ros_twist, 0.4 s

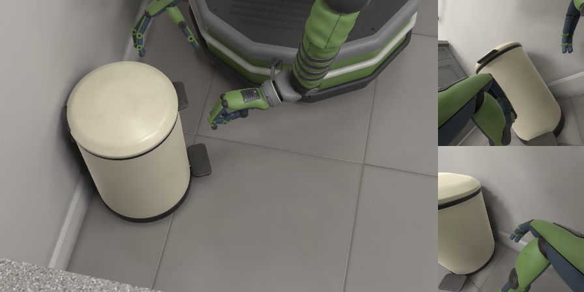R 327 -287 237, 47 18 -87, 27 -96 -6, 118, tips 15 -28 141, 23 110 144, 6 110 144. L 499 -128 190, 29 -51 -81, -41 70 -58, 0, tips 22 -48 91, 15 -41 143, 7 -33 81. Camera 1371 168 1706, -47 -16 -87, -23 97 -6

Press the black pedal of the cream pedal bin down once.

right_twist: {linear: {x: 0.000, y: 0.000, z: -0.082}, angular: {x: 0.00, y: 0.00, z: 0.00}}
right_gripper: {position: 0.118}
right_thumb: {thumb_x: 0.000, thumb_y: 0.000, thumb_z: 0.000}
right_index: {index_x: 0.000, index_y: 0.000, index_z: 0.000}
right_middle: {middle_x: 0.000, middle_y: 0.000, middle_z: 0.000}
left_twist: {linear: {x: -0.001, y: 0.001, z: -0.083}, angular: {x: 0.00, y: 0.00, z: 0.00}}
left_gripper: {position: 0.000}
left_thumb: {thumb_x: 0.000, thumb_y: 0.000, thumb_z: 0.000}
left_index: {index_x: 0.000, index_y: 0.000, index_z: 0.000}
left_middle: {middle_x: 0.000, middle_y: 0.000, middle_z: 0.000}
